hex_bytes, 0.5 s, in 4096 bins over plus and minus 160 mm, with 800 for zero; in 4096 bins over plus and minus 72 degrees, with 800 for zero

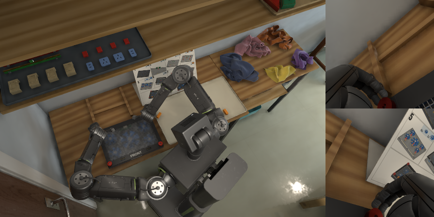R -45 1309 656, 0 100 0, 2 0 100, 23, tips 13 21 105, 20 56 106, 5 58 106, -9 36 48, -19 34 44. L -327 1309 532, 0 100 0, 54 0 -84, 22, tips 13 -22 104, 20 -58 106, 5 -56 106, -9 -36 47, -18 -35 43. Base. Camera 1362, 4 88 47, 100 -4 0

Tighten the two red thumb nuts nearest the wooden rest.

8037F780180F7FC2618E17FF7BB8008008508008008518028017E584280B7EB8318047FF7F97FC80A90990F80084F8018017C08018007A78028028218377F980C828800800800
